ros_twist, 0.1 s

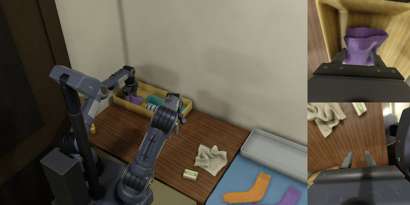R 415 -166 181, -5 0 -100, -96 27 5, 39. L 683 333 38, 0 0 -100, 100 -1 0, 76. Base. Camera -607 -828 1376, 62 47 -63, 57 -82 -5

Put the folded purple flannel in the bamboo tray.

right_twist: {linear: {x: 0.000, y: 0.000, z: 0.000}, angular: {x: 0.00, y: 0.00, z: 0.00}}
right_gripper: {position: 0.039}
left_twist: {linear: {x: -0.001, y: 0.004, z: 0.054}, angular: {x: 0.00, y: -0.05, z: -0.01}}
left_gripper: {position: 0.076}
cmd_vel: {linear: {x: 0.000, y: 0.000}, angular: {z: 0.00}}
